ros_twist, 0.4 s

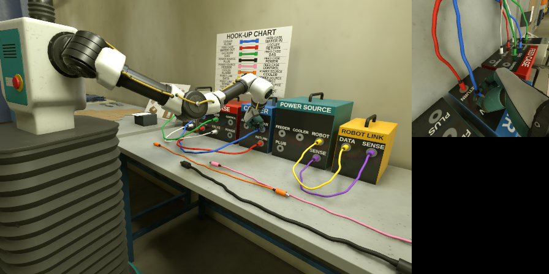R 651 -474 122, 60 -33 -73, 10 94 -34, 0, tips 18 38 123, 17 61 126, 7 45 63, -10 43 56, -22 42 50. Base. Camera -378 -811 377, 82 50 -28, 53 -85 3

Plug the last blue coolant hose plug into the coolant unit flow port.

twist: {linear: {x: -0.026, y: 0.009, z: -0.009}, angular: {x: 0.00, y: 0.00, z: 0.00}}
gripper: {position: 0.000}
thumb: {thumb_x: 0.000, thumb_y: 0.000, thumb_z: 0.000}
index: {index_x: 0.000, index_y: 0.000, index_z: 0.000}
middle: {middle_x: 0.000, middle_y: 0.000, middle_z: 0.000}
ring: {ring_x: 0.000, ring_y: 0.000, ring_z: 0.000}
little: {little_x: 0.000, little_y: 0.000, little_z: 0.000}
cmd_vel: {linear: {x: 0.001, y: 0.000}, angular: {z: 0.002}}
